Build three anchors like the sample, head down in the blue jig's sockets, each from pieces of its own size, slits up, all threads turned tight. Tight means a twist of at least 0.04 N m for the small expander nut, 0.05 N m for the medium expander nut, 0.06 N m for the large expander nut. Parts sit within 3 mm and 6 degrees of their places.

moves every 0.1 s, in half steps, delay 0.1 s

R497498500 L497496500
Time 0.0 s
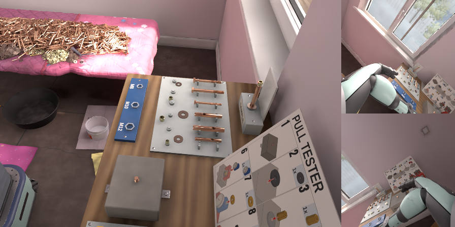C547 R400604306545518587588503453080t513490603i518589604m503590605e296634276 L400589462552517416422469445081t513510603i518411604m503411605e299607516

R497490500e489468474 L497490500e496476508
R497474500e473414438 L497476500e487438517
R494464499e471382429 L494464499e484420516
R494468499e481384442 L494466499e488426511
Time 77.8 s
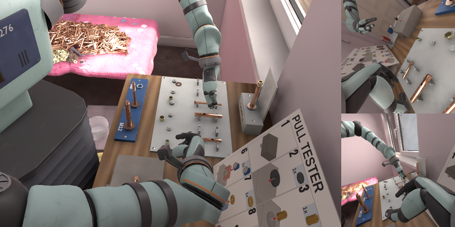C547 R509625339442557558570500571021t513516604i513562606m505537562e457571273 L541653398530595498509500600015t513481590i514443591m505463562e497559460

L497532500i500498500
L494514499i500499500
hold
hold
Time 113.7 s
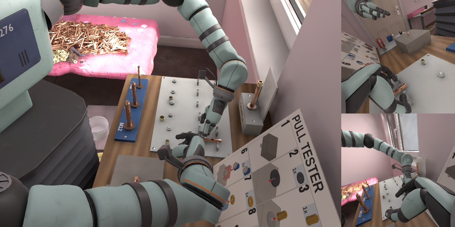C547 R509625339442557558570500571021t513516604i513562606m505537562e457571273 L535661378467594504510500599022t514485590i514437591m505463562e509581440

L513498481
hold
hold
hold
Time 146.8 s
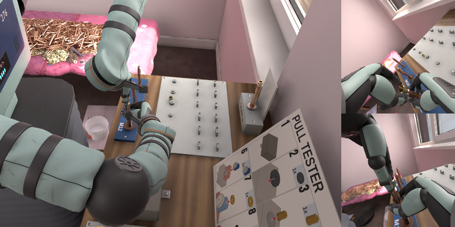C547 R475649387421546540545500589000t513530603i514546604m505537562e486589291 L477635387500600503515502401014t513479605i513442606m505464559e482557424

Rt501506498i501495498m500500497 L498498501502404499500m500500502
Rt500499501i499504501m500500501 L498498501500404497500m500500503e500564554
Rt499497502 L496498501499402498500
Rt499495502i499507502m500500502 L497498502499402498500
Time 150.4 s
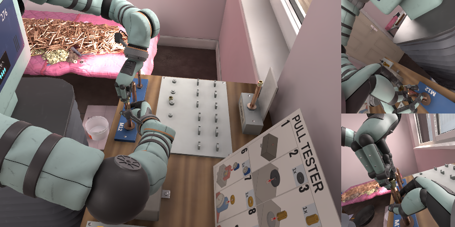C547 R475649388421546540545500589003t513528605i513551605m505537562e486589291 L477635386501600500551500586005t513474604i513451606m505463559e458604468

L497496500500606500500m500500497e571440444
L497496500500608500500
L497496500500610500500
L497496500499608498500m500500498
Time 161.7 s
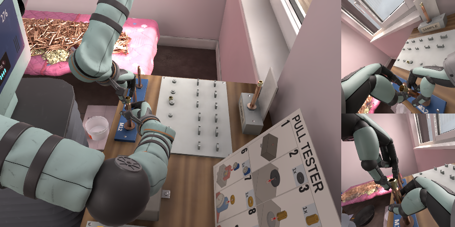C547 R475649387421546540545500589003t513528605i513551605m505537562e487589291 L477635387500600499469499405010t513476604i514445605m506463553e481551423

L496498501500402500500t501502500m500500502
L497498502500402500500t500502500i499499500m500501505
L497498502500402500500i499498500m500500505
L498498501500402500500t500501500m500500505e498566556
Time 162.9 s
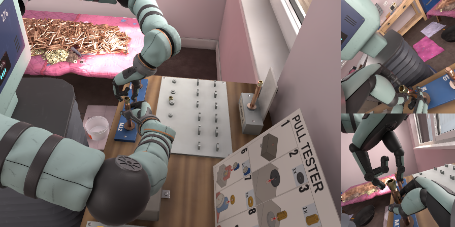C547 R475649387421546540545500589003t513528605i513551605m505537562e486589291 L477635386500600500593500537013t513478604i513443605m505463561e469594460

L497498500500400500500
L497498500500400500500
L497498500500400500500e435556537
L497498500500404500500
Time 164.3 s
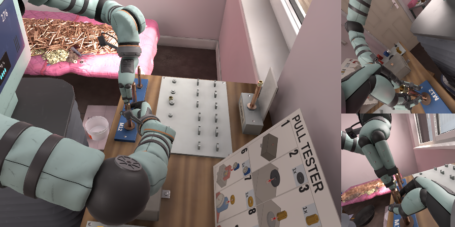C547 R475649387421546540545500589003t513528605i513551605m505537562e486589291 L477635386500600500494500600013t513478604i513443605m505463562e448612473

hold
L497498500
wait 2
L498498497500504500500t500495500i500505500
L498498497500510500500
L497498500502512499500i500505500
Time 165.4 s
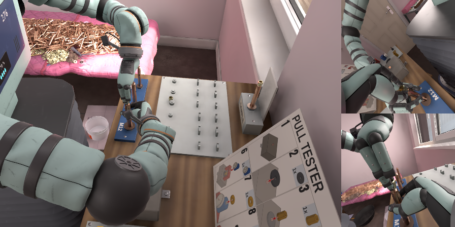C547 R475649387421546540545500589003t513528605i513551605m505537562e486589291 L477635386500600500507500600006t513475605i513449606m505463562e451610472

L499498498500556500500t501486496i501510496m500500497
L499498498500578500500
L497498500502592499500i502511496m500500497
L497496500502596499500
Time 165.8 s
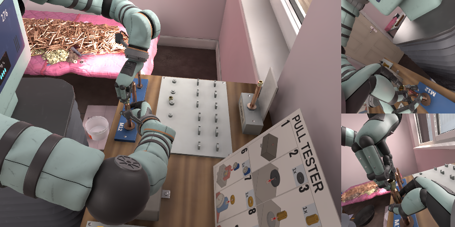C547 R475649387421546540545500589003t513528605i513551605m505537562e486589291 L476636386500600500553500585004t513473604i513449605m505463559e461601467

L497496500500598500500m500500497
L497496500500600500500
L497496500500600500500
L499496498500598500500m500500498
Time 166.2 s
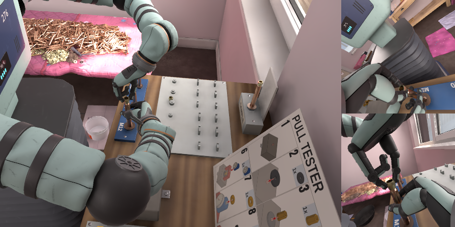C547 R475649387421546540545500589003t513528605i513551605m505537562e486589291 L476636386500600500597500526004t513473604i513449605m505463556e474587454

L499496498500598500500
L498496501499598498500e529436427
L498496501499598498500m500500498
L497496500500598500500
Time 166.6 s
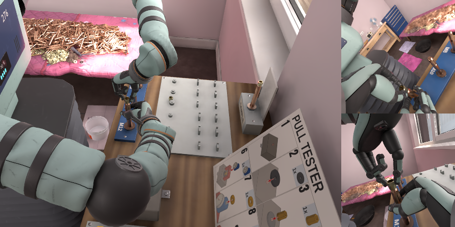C547 R475649387421546540545500589003t513528605i513551605m505537562e486589291 L477636387500600500589500453004t513473604i513449605m505463555e481572439

L497498500500600500500
L498496501500600500500
L498496501500598500500
L498498501499598498500
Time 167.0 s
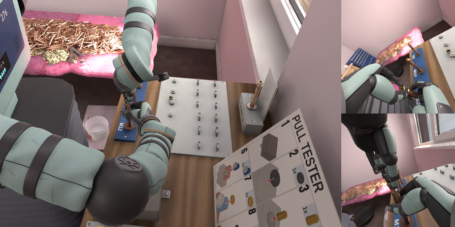C547 R475649387421546540545500589003t513528605i513551605m505537562e486589291 L477636387500600500532500405004t513473604i513449605m505463553e482558426

L498496501499598498500e493456473
L497496500500596500500
L497496500500596500500
L498496501500598500500
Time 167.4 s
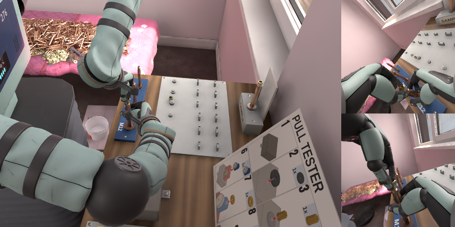C547 R475649387421546540545500589003t513528605i513551605m505537562e486589291 L477636386500600500459500409004t513473604i513449605m505463553e480548421

L498496501500594500500
L497496500500570500500e493476515
L497496500500544500500
L497496500500522500500
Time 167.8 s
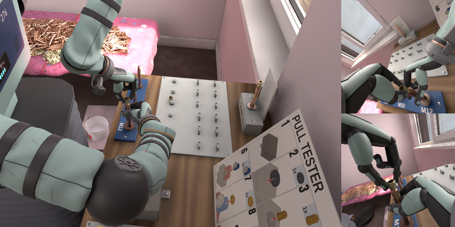C547 R475649387421546540545500589003t513528605i513551605m505537562e487589291 L477636386500600501414500450004t513473604i513449605m505463553e478541423

hold
hold
L498498501500496500500t501491497i501508497
L498498501500490500500t500497499i500503499
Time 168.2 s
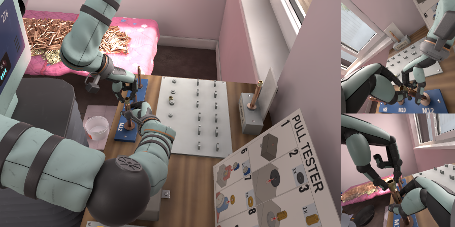C547 R475649387421546540545500589003t513528605i513551605m505537562e487589291 L477636386500600501411500455004t513473604i513449605m505463553e478541423

L498496501500486500500t500501500i500499500
L498496501500480500500t500501500i500499500
L498498501499460498500t500502500i500498500
L499498498499440498500t500502500i500498500
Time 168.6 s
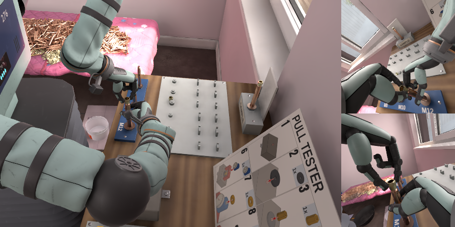C547 R475649387421546540545500589003t513528605i513551605m505537562e487589291 L477636387500600500418500442007t513474604i513447605m505463553e479543422

L498498501500420500500t500504500i500497500
L498498501500408500500t500503500
L497498500500404500500
L496498501500402500500i500499500m500501504e511554526
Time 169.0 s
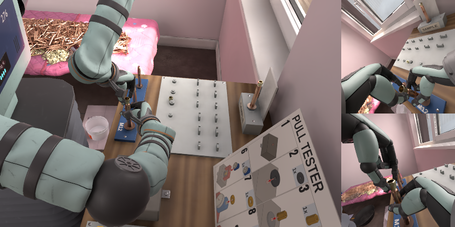C547 R475649387421546540545500589003t513528605i513551605m505537562e487589291 L477636386500600500468500405012t513478604i513444605m505463553e481551422

L497498502500402500500m500501506
L497498502500402500500i500499500m500500507
L497498502500402500500m500500503
L498498501500402500500m500500502
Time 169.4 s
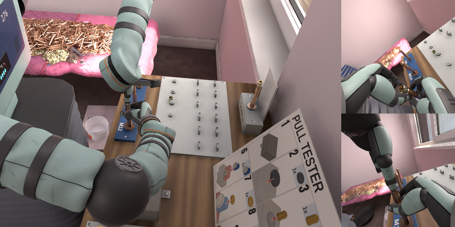C547 R475649387421546540545500589003t513528605i513551605m505537562e486589291 L476636386500600500542500409012t513478604i513443605m505464559e482563430

L498498501499402498500m500500502
L498498501499404498500
L497498502500402500500e477574571
L496498501500402500500m500499501
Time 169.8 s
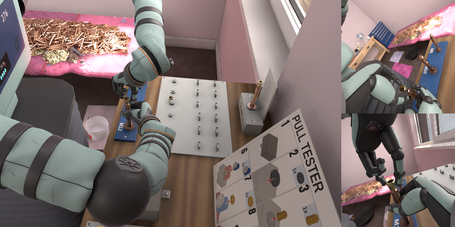C547 R475649387421546540545500589003t513528605i513551605m505537562e486589291 L477635386500600500593500462012t513478604i513443605m505464561e479578445

L497498500500402500500
L498500501500402500500
L498498501500402500500
L497498500500402500500e442568559
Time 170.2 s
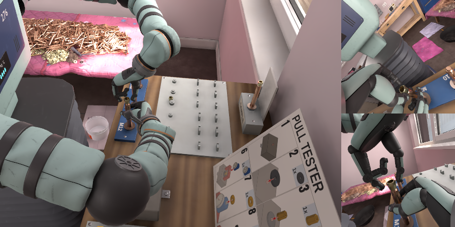C547 R475649387421546540545500589003t513528605i513551605m505537562e486589291 L476636386500600500593500536013t513478604i513443605m505463562e469593460

L497498500500402500500
L499498498500400500500
L499498498500400500500
L497498500500406500500e439550529
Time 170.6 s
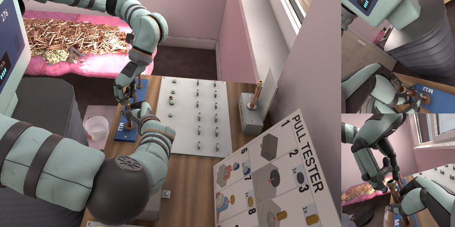C547 R475649387421546540545500589003t513528605i513551605m505537562e486589291 L477636386501600500543499590013t513478604i513443605m505463562e456606471

L497496500498428501500
L499496498498454501500
L499498498500478500500
hold
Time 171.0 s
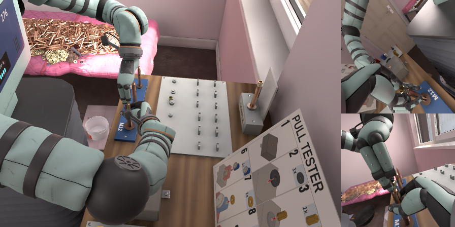C547 R475649387421546540545500589003t513528605i513551605m505537562e486589291 L477635386500600500497500600013t513478604i513443605m505463562e449611473

hold
L497498500500500500500
Lt500497500i500502500
L496498498500504500500t500495500i500504500
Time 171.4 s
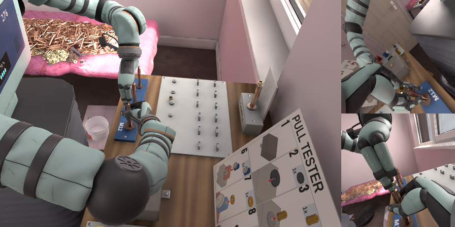C547 R475649387421546540545500589003t513528605i513551605m505537562e486589291 L477636386500600500496500600012t513478604i513443605m505463562e448611473

L498498497500508500500
L499498498500510500500t500496500i500504500
L499498498500510500500t500496500i500504500
L497498500500514500500t499500500i500505500
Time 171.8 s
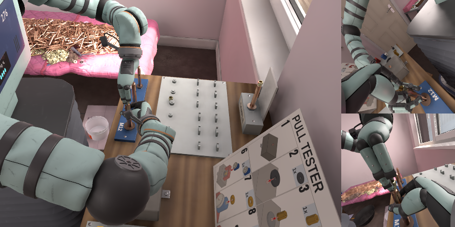C547 R475649387421546540545500589003t513528605i513551605m505537562e486589291 L477636386500600500503500600006t513473605i513447606m505463562e449611473

L497498500500520500500t500497499i500503499
L497498500500536500500t500492497i501507497m500500498
L497498500502556499500t501486496i502510496m500500497
L499496498502578499500t501488496
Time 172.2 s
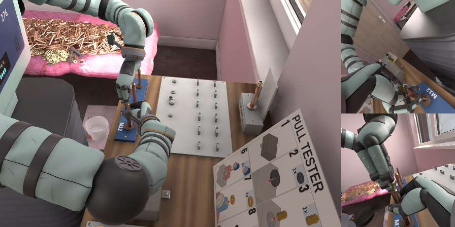C547 R475649387421546540545500589003t513528605i513551605m505537562e486589291 L476636386501600500531500595004t513473604i513449605m505463561e454607471

L499496498501592502500m500500497
L500496500500596500500
L497496500500598500500i501511497m500500497
L497496500500600500500
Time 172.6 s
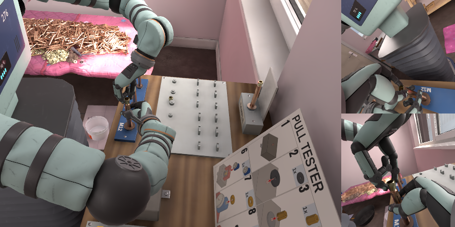C547 R475649387421546540545500589003t513528605i513551605m505537562e486589291 L476636386500600500586500551004t513472604i513449605m505463557e468594461

L497496500500598500500
L497496500499598498500t500489497i502511496m500500498
L498496501499598498500
L498496501500598500500
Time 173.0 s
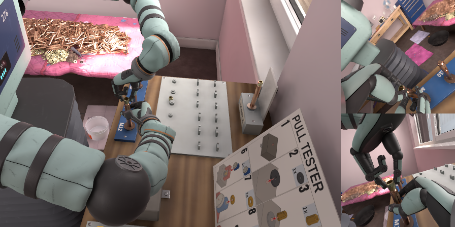C547 R475649387421546540545500589003t513528605i513551605m505537562e486589291 L476636387500600499598500479004t513473604i513449605m505463555e479579447

L497496500500598500500m500500498
L499496498499598498500e514440431
L500496500499598498500
L498496501500600500500
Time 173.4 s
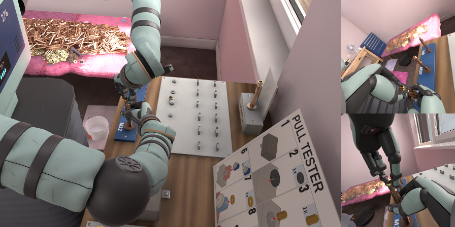C547 R475649387421546540545500589003t513528605i513551605m505537562e486589291 L477636386500600499557500418004t513472604i513449605m506463553e482565432

L497496500500598500500
L497496500500598500500
L498496501500598500500
L498496501499598498500e492458486
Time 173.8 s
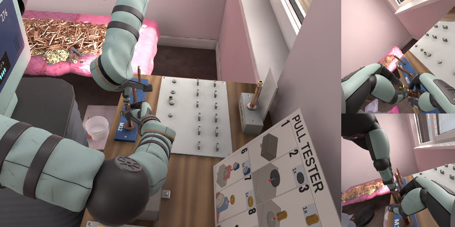C547 R475649387421546540545500589003t513528605i513551605m505537562e486589291 L477636387499600500485500401004t513472604i513449605m506463553e481552422

L497496500499596498500
L497496500500596500500
L498496501500594500500
L497496500500570500500
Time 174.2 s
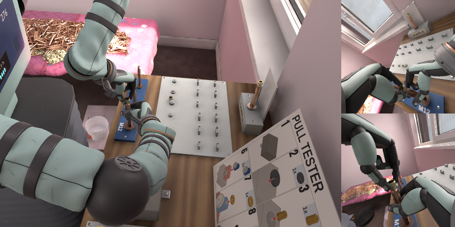C547 R475649387421546540545500589003t513528605i513551605m505537562e486589291 L477636386500600500422500437004t513472604i513449605m506463553e479543421

L497496500500544500500
L498496501500522500500
hold
hold
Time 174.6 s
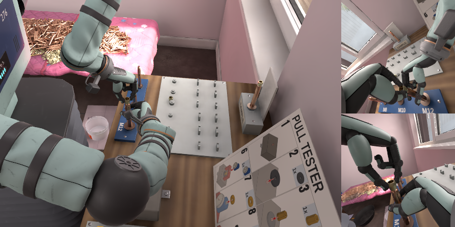C547 R475649387421546540545500589003t513528605i513551605m505537562e486589291 L477636386500600501411500455004t513472604i513449605m506463553e478541422

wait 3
L498496501
hold
hold
L498496501500496500500t500491497i501508497
L498496501500492500500t500497499i500503499
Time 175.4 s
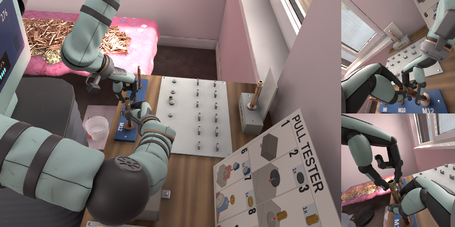C547 R475649387421546540545500589003t513528605i513551605m505537562e486589291 L477636387500600501411500454004t513472604i513449605m506463553e478541422

L497496500500488500500t500501500i500499500
L497496500500480500500t500501500i500499500
L498496501500460500500t500502500i500498500
L498496501499438498500t500502500i500498500e509530499
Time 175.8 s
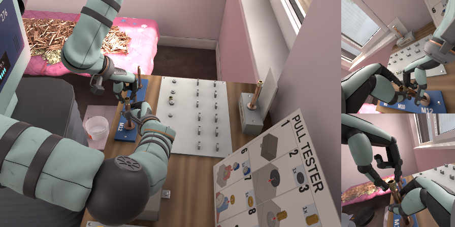C547 R475649387421546540545500589003t513528605i513551605m505537562e486589291 L477636387499600500421500438007t513474604i513447605m506463553e479543421

L498498501499420498500t500504500i500497500
L497498502500408500500i500498500
L497498502500402500500
L498498501500402500500i500499500m500501504
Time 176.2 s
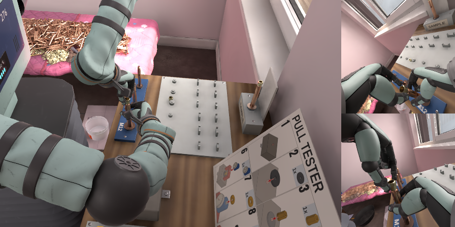C547 R475649387421546540545500589003t513528605i513551605m505537562e486589291 L477636387500600500478500402012t512478605i513444605m505463553e481551422

L498498501500402500500m500500505e509556530
L496498501500402500500m500500505
L497498502500402500500m500500504
L498498501500402500500m500500504
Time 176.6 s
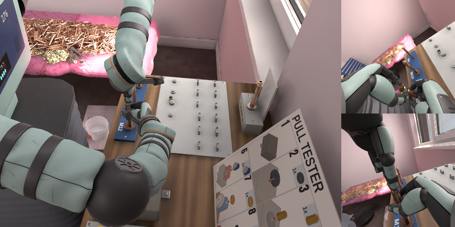C547 R475649387421546540545500589003t513528605i513551605m505537562e487589291 L477636387500600500551500414013t512478604i513443605m506463559e482563430

L498498501500402500500m500501503
L498498501500400500500m500500502
L498498501499400498500e476576574
L497500502499402498500
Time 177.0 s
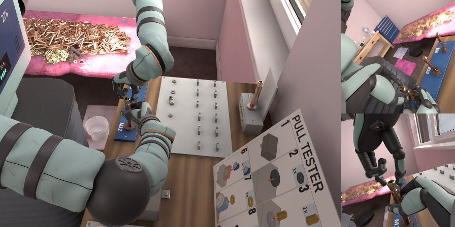C547 R475649387421546540545500589003t513528605i513551605m505537562e486589291 L477635386500600500596500473012t512478604i513443605m506464562e479578445

L496500501500402500500
L497498500500400500500
L497498500500400500500
L497498500500402500500
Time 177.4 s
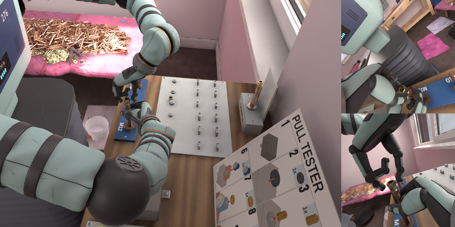C547 R475649387421546540545500589003t513528605i513551605m505537562e486589291 L477636386501600500588500547012t512478604i513443605m506464562e469593461

L499498498500402500500e436564551
L499498498500400500500
L497498500500400500500
L497498500498406501500
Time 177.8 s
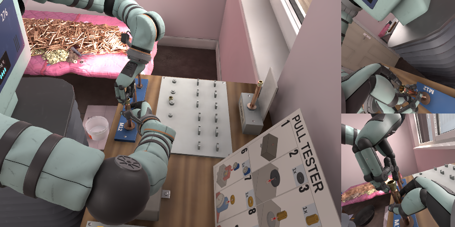C547 R475649387421546540545500589003t513528605i513551605m505537562e486589291 L477636386501600501532499595012t512478604i513443605m506464562e455606471

L499496498498426501500
L499496498498452501500
L497498500500478500500
hold
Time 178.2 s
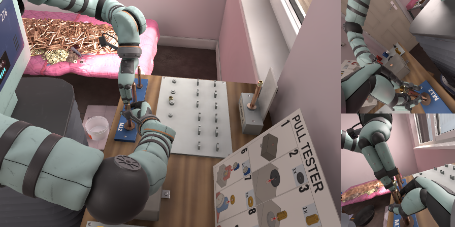C547 R475649387421546540545500589003t513528605i513551605m505537562e486589291 L477636387500600500493500600012t512478604i513443605m506464562e448611474

hold
L499498498500500500500
hold
L496498498500502500500t500495500i500504500
L496498498500508500500
L499498498500510500500t500495500i500504500
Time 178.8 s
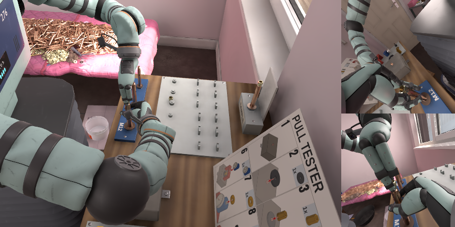C547 R475649387421546540545500589003t513528605i513551605m505537562e486589291 L477636386500600500494500600009t513476605i513445605m506464562e449610473

L499498498500510500500t500495500i500504500
L499498498500512500500t500497500i500505500
L497498500500514500500t500497499i500503499
L497498500500528500500t500493497i501507497m500500499
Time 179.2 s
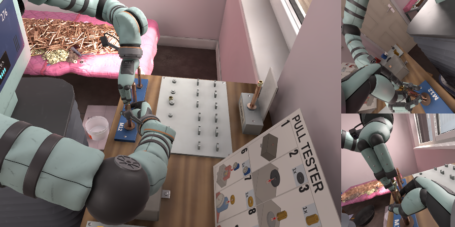C547 R475649387421546540545500589003t513528605i513551605m505537562e486589291 L477636386500600500503500600005t513473605i513448606m506464562e450609473

L497498500502548499500t501488496i502511496m500500497
L497498500502568499500t501488496
L497498500501586502500m500500497
L499496498501594502500m500500497
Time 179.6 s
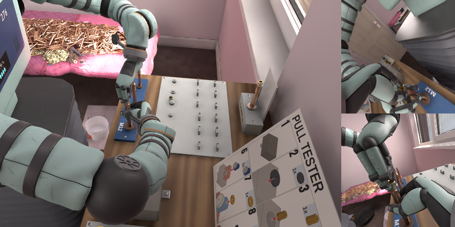C547 R475649387421546540545500589003t513528605i513551605m505537562e486589291 L476636387500600500544500590004t513472604i513449605m506464559e459602469

L499496498500598500500
L497496500499600498500m500500497e562444438
L497496500499600498500
L497496500500598500500
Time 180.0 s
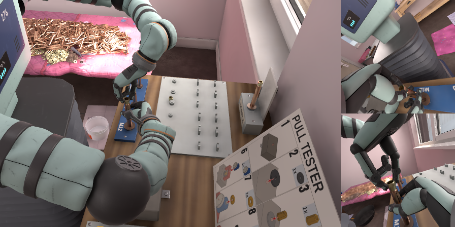C547 R475649387421546540545500589003t513528605i513551605m505537562e486589291 L476636387500600500593500536004t513472604i513449605m506463556e472589457

L497496500500598500500i502511496m500500498
L497496500499600498500
L500496500499600498500
L498496501502598499500m500499499
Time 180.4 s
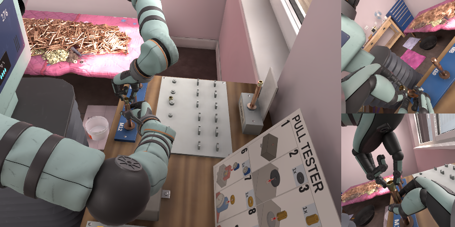C547 R475649387421546540545500589003t513528605i513551605m505537562e486589291 L476636387500600499593500462004t513472604i514449605m506463554e481573441

L497496500500598500500
L497496500500600500500
L498496501500600500500e501448450
L498496501500598500500
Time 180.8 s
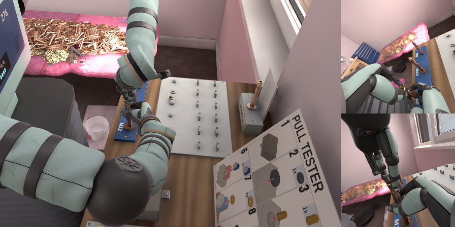C547 R475649387421546540545500589003t513528605i513551605m505537562e486589291 L477636387500600500541500409004t513472604i514449605m506462553e482560427

L497496500500598500500
L497496500500598500500
L498496501500598500500
L498496501500598500500
